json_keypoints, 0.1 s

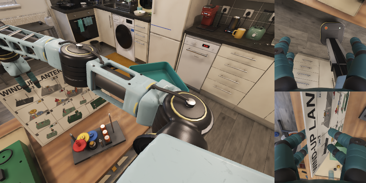R 670 -257 264, 11 -4 -99, -94 31 -12, 32, tips 18 -25 131, 19 23 131, -19 23 131, -19 -26 130. L 329 228 344, 0 0 -100, 0 -100 0, 112, tips 19 66 131, 19 -66 131, -19 -66 131, -19 66 131. Base. Head -65 44. Camera 89 -74 622, 30 -65 -70, -91 -42 0
{"right": {"points": [656.0, -252.1, 382.6, 693.9, -265.1, 266.7, 645.3, -249.2, 260.4], "thumb": [18.5, -24.7, 131.0], "index": [18.6, 23.0, 131.2], "middle": [-18.6, 23.0, 130.9], "ring": [-18.6, -26.3, 130.3]}, "left": {"points": [328.9, 227.9, 464.1, 328.8, 162.0, 344.2, 328.7, 293.7, 344.1], "thumb": [18.6, 66.1, 131.0], "index": [18.6, -66.1, 131.0], "middle": [-18.6, -66.1, 131.0], "ring": [-18.6, 66.1, 131.0]}, "base": [0.0, 0.0, 0.000], "head": [-1.135, 0.769]}

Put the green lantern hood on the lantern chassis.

{"right": {"points": [656.6, -251.5, 374.2, 702.5, -267.2, 259.3, 638.5, -246.1, 250.9], "thumb": [18.5, -36.7, 131.0], "index": [18.6, 33.0, 131.2], "middle": [-18.6, 33.0, 130.9], "ring": [-18.6, -33.3, 131.3]}, "left": {"points": [329.0, 228.0, 464.0, 328.9, 162.1, 344.0, 328.8, 293.8, 344.0]}, "base": [-0.1, 0.2, 0.000]}
